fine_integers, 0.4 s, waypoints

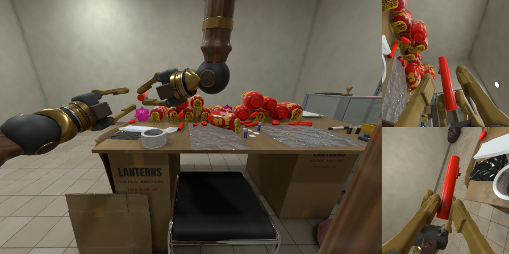R 523 -259 204, 93 28 -24, -17 -26 -95, 18. L 573 -221 191, 34 -92 19, 14 25 96, 35. Head -46 18. Camera 152 -67 241, 66 -68 -32, -72 -70 1
52305,-25922,20374,-16709,9951,-10320,1754,57275,-22063,19064,13228,3882,1136,3512,-8015,3112

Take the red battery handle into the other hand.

52290,-25364,20664,-16440,9765,-10323,827,56538,-25648,20177,13284,4130,1291,3512,-8023,3112
